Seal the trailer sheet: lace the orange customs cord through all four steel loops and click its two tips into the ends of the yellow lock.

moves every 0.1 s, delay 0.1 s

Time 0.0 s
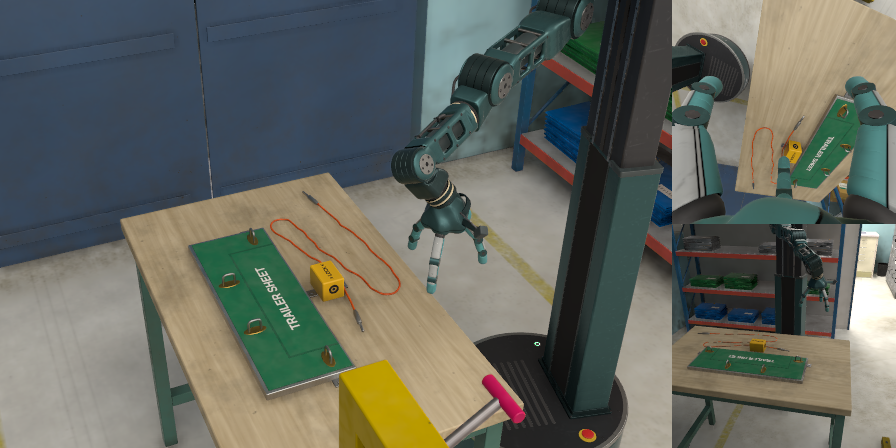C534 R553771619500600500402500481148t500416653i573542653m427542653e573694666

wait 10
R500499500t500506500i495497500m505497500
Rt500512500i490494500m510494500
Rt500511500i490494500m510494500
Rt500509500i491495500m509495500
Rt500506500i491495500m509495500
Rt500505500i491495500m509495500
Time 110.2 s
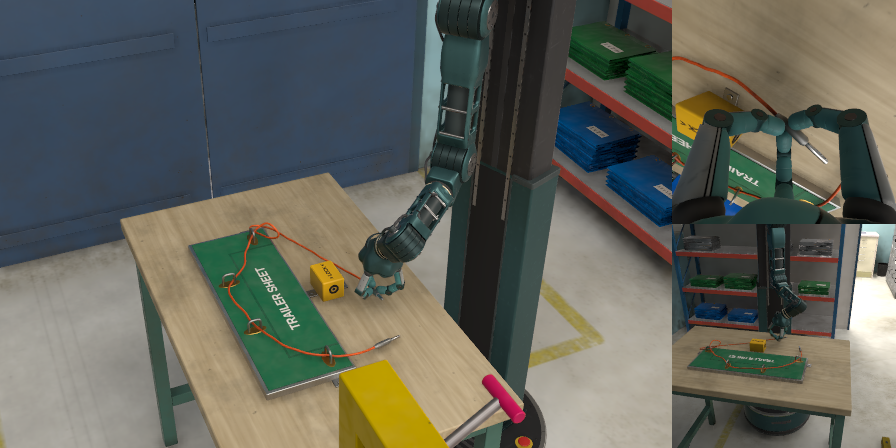C534 R520822663484597516536521409007t500492631i513507636m489506637e564754692

R493494551504499500500
R484497551507502500500
R477500549509503501500
R474501548510504501500
R470502544510503501500
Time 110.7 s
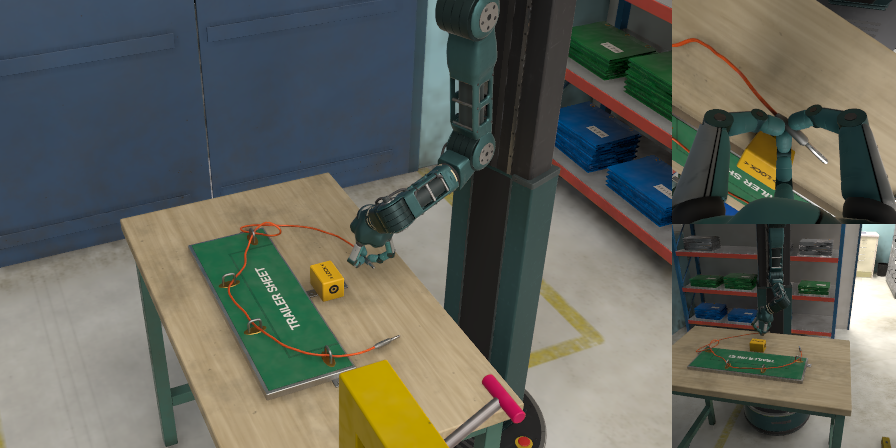C534 R514820690485596525536529411007t500492631i513507636m489506637e575753705

R464503537508502501500
R457506529506500501500
R451508520504499501500
R449508513502498500500
R449508509502497500500
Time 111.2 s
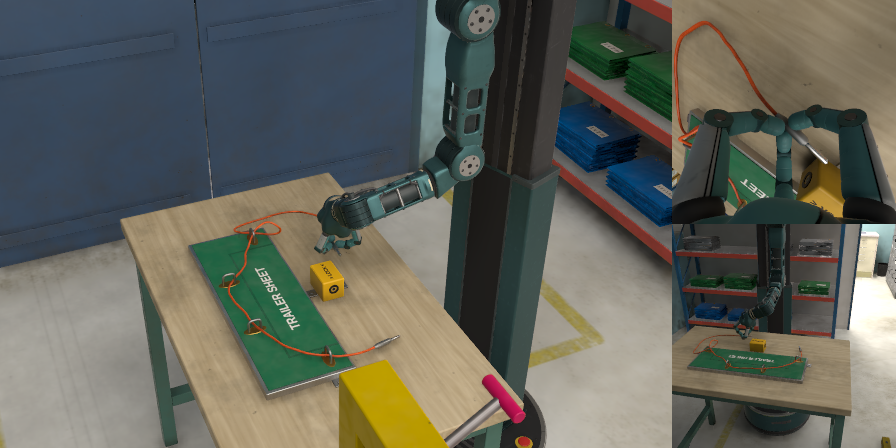C534 R493823707485593535535538414007t500492631i513507636m489506637e568754696

R459507501
R478504490501498501500
R493502486
hold
hold
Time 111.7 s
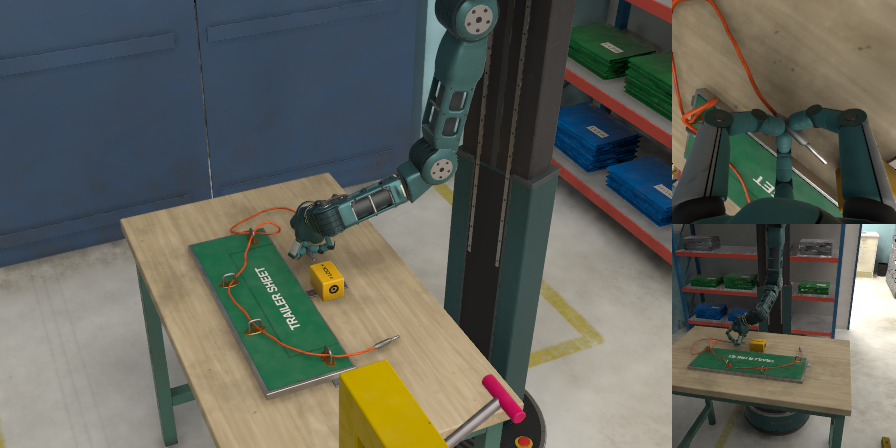C534 R480826705484592536538540416007t500492631i513507636m489506637e553753690

hold
R500500500
hold
hold
R503499491506497499500
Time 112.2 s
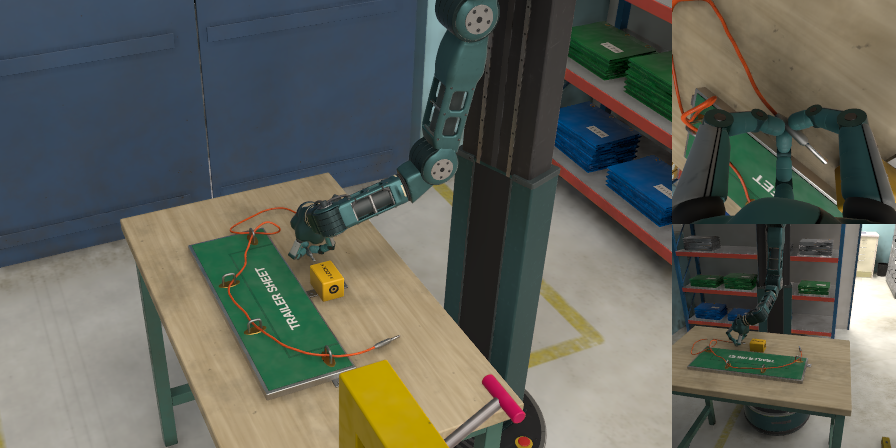C534 R480826705484592536538539416007t500492631i513507636m489506637e553753690

R505499483511495498500
R506499481512495498500
R506499483509496499500
R505499486
R505500489
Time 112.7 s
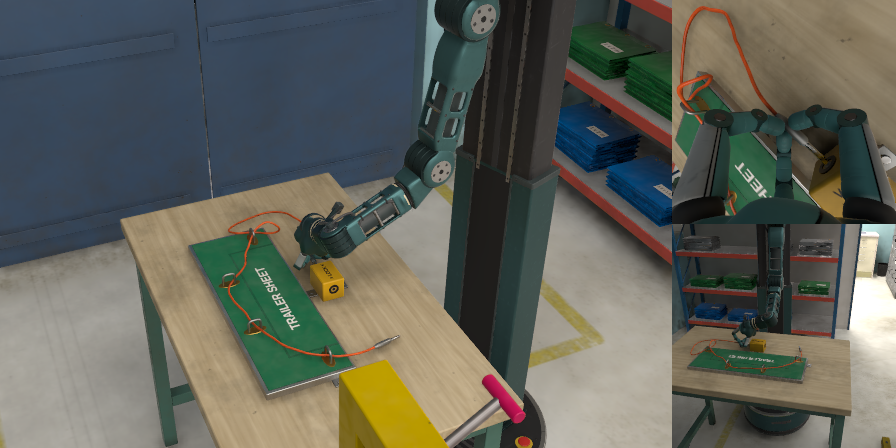C534 R483825696482585549544551427007t500492631i513507636m489506636e550752685

R503500494
R501500498500500499500
hold
hold
hold
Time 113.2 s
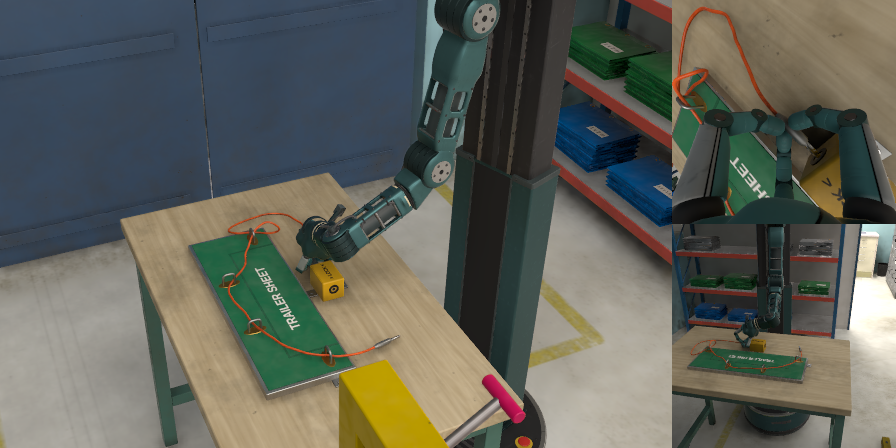C534 R484825695483585549545551427007t500492631i513507636m489506636e550752685

R502500495t500502499i486492488m514492488
R504500491t500507496i480488482m520489481
R505500488t500508495i479488480m521488479
R505499489t500505498i479488480
R505500487
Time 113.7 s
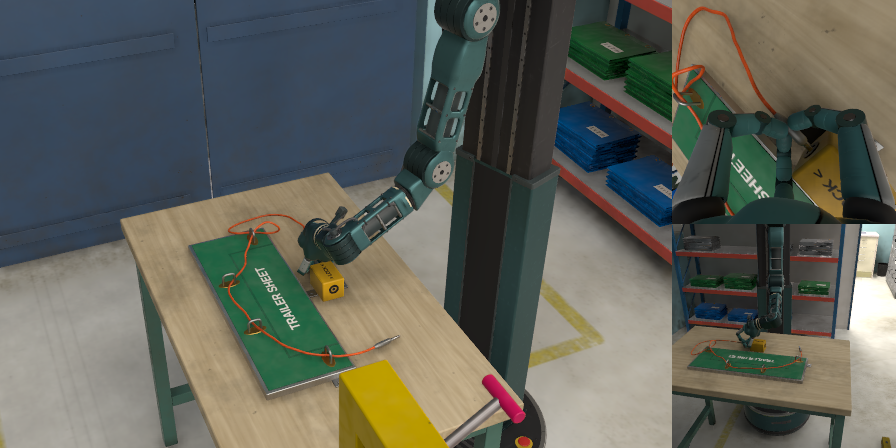C534 R485825693483585549545551427002t500497627i512507636m490506636e550752684

R506499486
Rt500500502
R503499493
hold
hold
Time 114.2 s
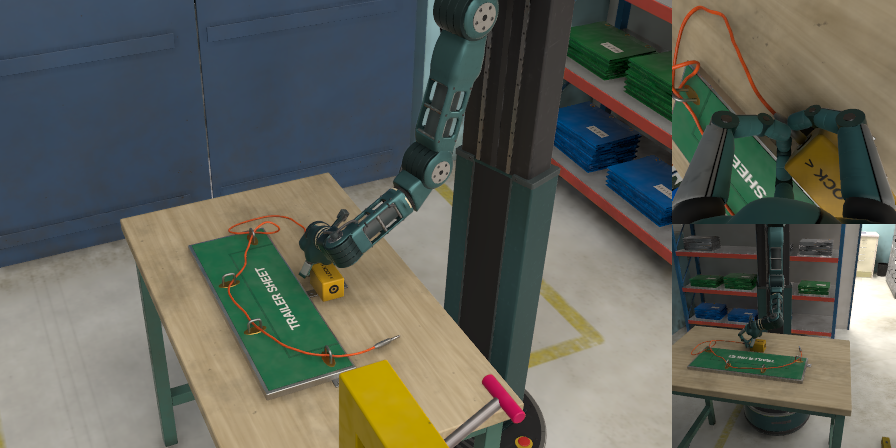C534 R486825690483586549544551426001t500499626i512507636m490506637e549752683

R503499494
hold
R503499492
R504499490
R505499489
Rt500500501
hold
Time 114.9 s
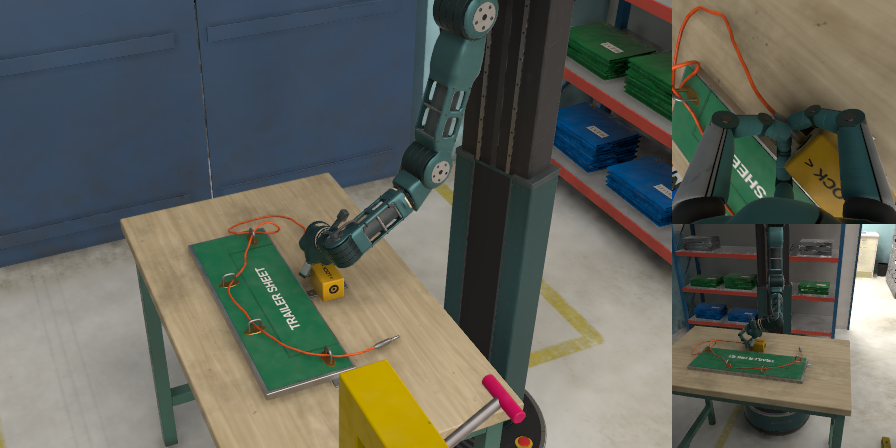C534 R486825690484585549544551426001t500498626i512507636m490506637e549752682

hold
R502499495
R500499501
R500499501
R500499501
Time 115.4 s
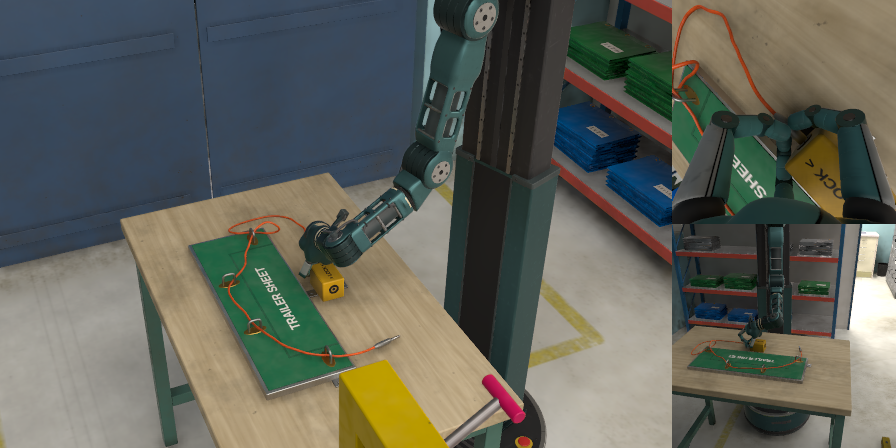C534 R486825690483586549545550426001t500499626i512507636m490506637e550752683

hold
hold
R500499500t500500501i488493491m511493490
R500499499t500499500i499500500m501500500
Ri501500500m499500500
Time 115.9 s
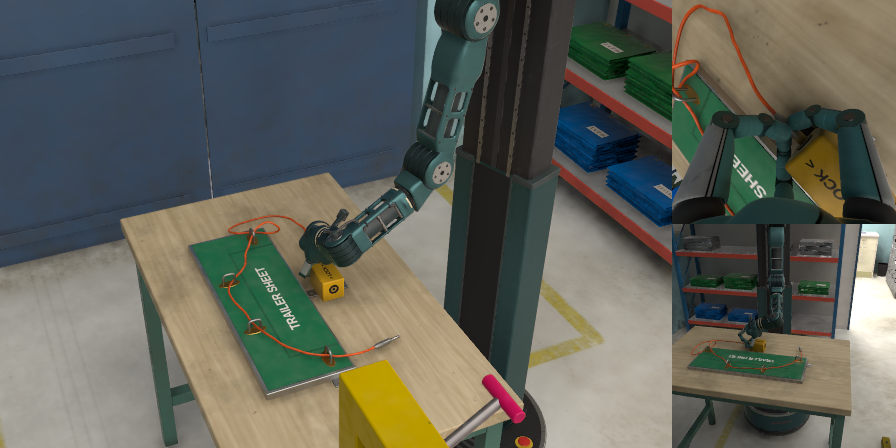C534 R486825690483586549545551426001t500499626i512507636m490506637e550752683

R501500499t500498500i501501500m499501500
Rt500497500i501501499m499501499
R501498499t500497500i502501499m498501499
R500489501t500488505i507504499m492505499
R500478501499501500500t500486508i507504500m490506499
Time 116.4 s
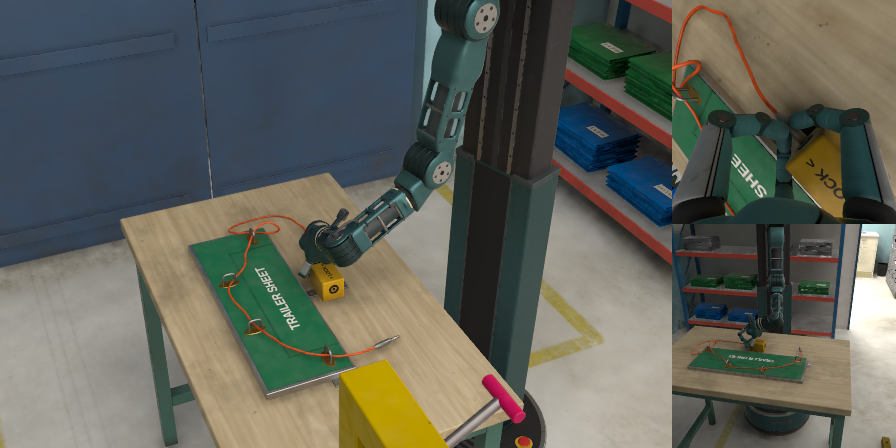C534 R486825690483586549545551427007t500496626i514508636m488507637e550752683

R506474491495502501500t500487508i504502500
R513477479490503502500t500492505m498501500
R520488466486503503500t500495502
R523499458485504503500t500497501
R525504454484505503500t500498501
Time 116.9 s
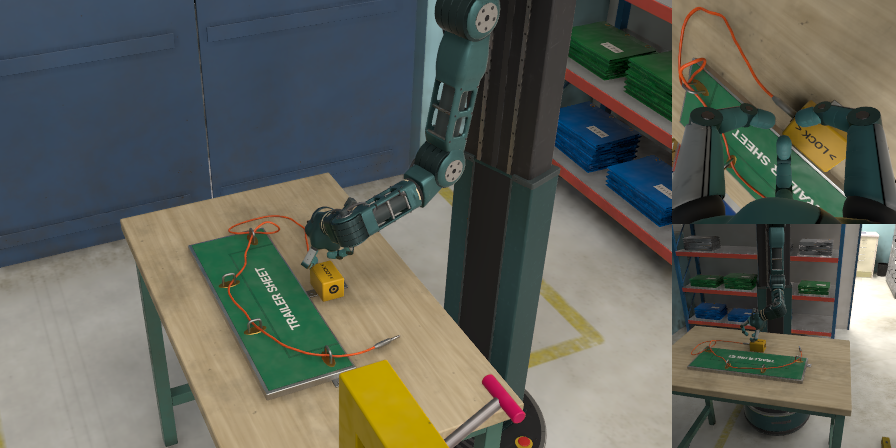C534 R490814682482591538541542419028t500480635i520512636m479512636e557753687

R525505454483505504500
R526506454482505504500
R525506455483505503500
R526506455483505503500
R525506454482505503500
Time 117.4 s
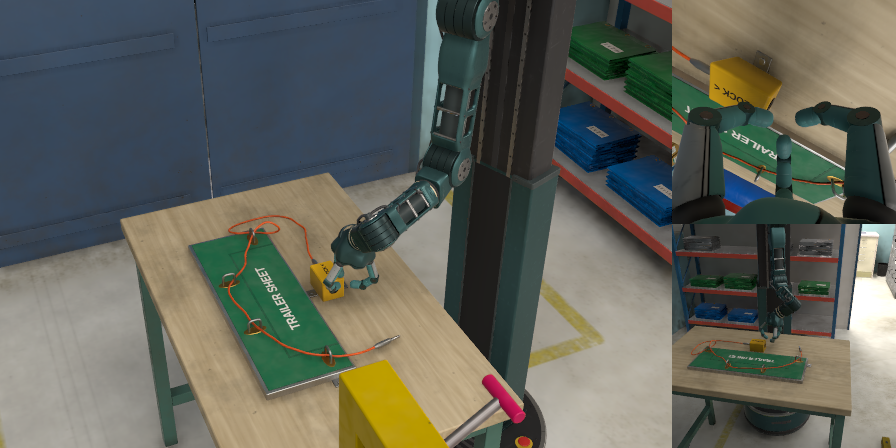C534 R504817657478597511531518407029t500478636i520512636m480511636e560754687

R526507453482505503500
R525507454483504504500
R525506455483504504500
R524507457483504503500
R518510468487503502500
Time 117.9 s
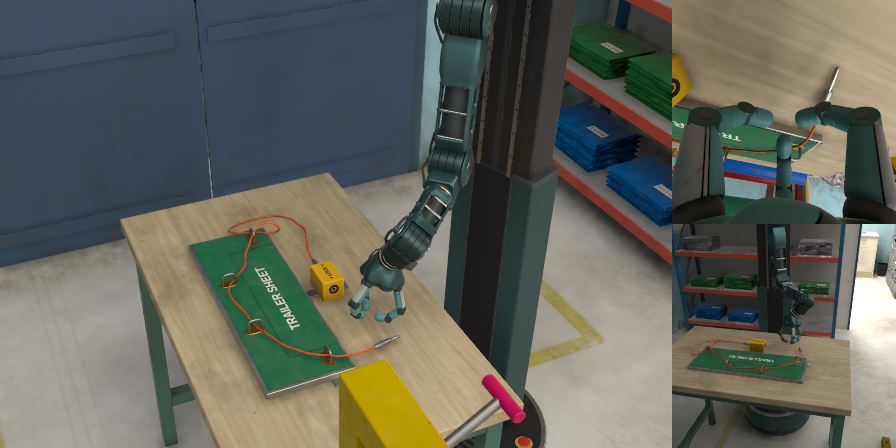C534 R518820633471594484523491403029t500478636i520512636m480511636e562754686

R510513482493502501500
R503509492497501500500
hold
hold
hold
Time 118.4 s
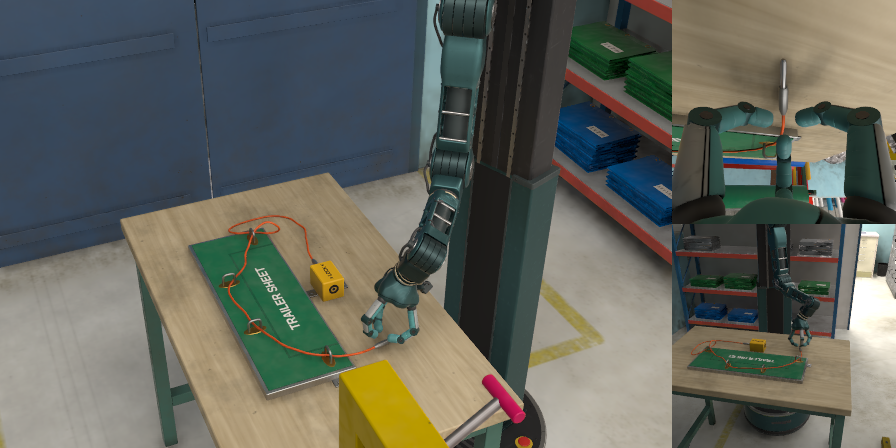C534 R523824623468591473520479404029t500478636i520512636m480511636e562753683

hold
hold
R499508499
R499515499499500501500
R499517499
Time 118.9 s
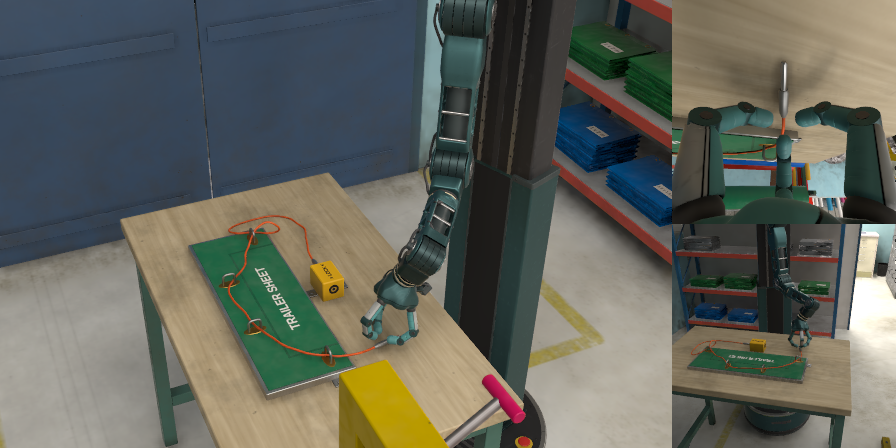C534 R522826623468591473520479404029t500478636i520512636m480511636e562753683

R500514500
R500507500
R500502500
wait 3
Rt500505500i496498500m504498500
hold
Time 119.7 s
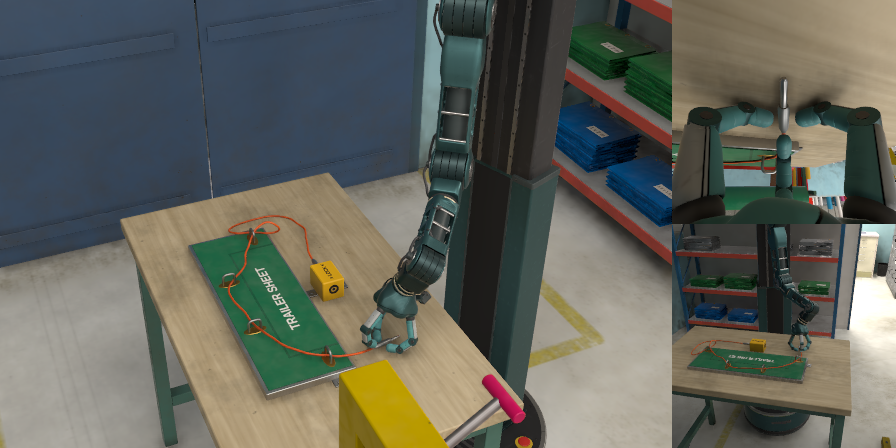C534 R522831623467590472521478405029t500478636i520512636m480511636e562753682

Ri496498500m504498500
Rt500503500i496498500m504498500
Rt500503500i496498500m504498500
Rt500503500i496498500m501500500
Rt500504500i496498500
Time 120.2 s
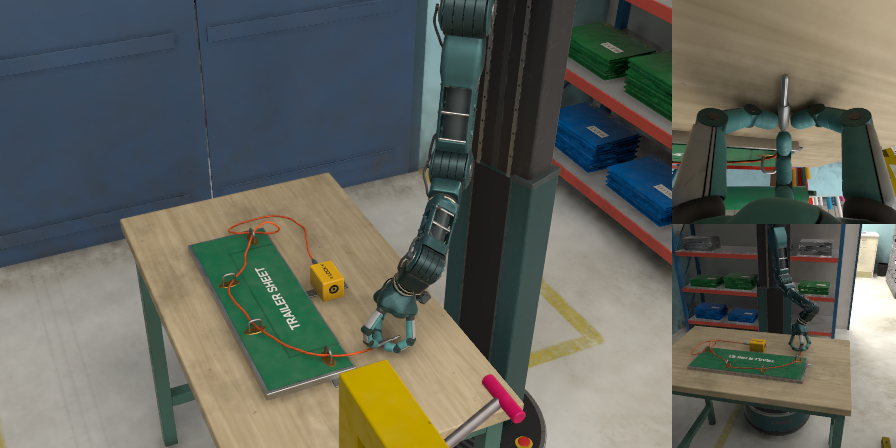C534 R522831622467590472521478405017t500484636i514508636m485509637e562753682

Rt500504500i496498500m499501500
Rt500501499i497499498m504498498
Rt500503496i493496494m509495495
Rt500507493i489494490m513493491
hold
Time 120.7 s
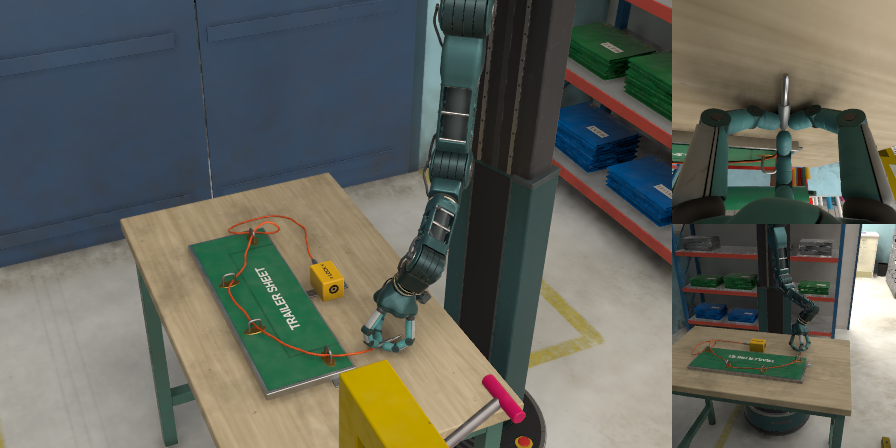C534 R522831622467590472521478405012t500486636i512507636m487507636e562753682

R499498502500497500500m508495494
R497494505500492500500t500508496i489494492m508495495
R495493508500487500500
R494495510500484500500
R493497511500482500500t500508495i488493491m508495494
